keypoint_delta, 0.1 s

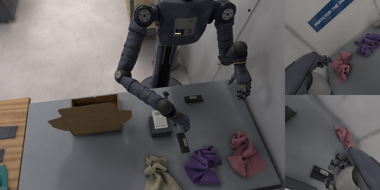R 229 1063 414, 0 99 -17, 100 0 1, 21, tips 15 29 124, 21 64 125, 4 64 126, -13 65 121, -28 67 109. L 524 943 573, 4 97 -25, -15 26 95, 96, tips 15 12 123, 21 -106 124, 4 -106 125, -13 -107 122, -28 -104 102. Base. Camera 1196, 2 87 49, 100 -3 0

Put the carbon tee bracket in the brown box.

R523524474500500495508500504m500500500r500500500l500500500 L501500500499500499499501499 B500500500
